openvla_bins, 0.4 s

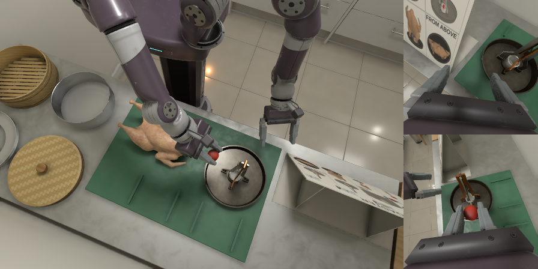R 34 58 694, 57 50 65, -42 86 -29, 32. L 259 21 832, 5 90 44, -100 8 -5, 94. Base. Camera 891, 2 -33 -94

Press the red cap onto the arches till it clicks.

161 124 113 123 135 133 61 128 128 128 128 128 128 254 128 128 128
